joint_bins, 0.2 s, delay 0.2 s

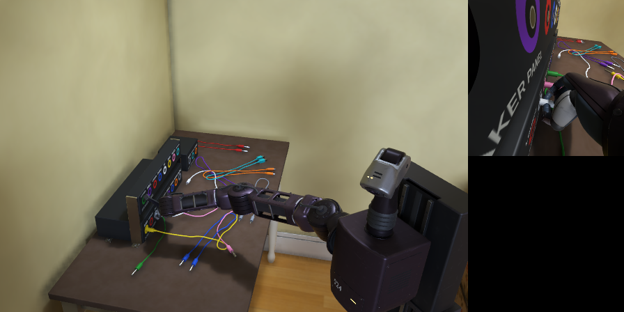R joints 57 70 -69 41 39 -65 138, 381 -756 36, 38 -42 -82, -74 -67 0, 0, tips 10 32 89, 15 50 94, 5 38 53, -9 36 47, -19 35 43. Torso joints 578. Base. Camera 738 601 1054, -39 -78 -48, -90 44 1

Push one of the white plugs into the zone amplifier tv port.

125 133 128 138 129 125 133 0 126 118 137 125 138 138 128 128 130 128 127 130 128 127 130 128 128 128 128
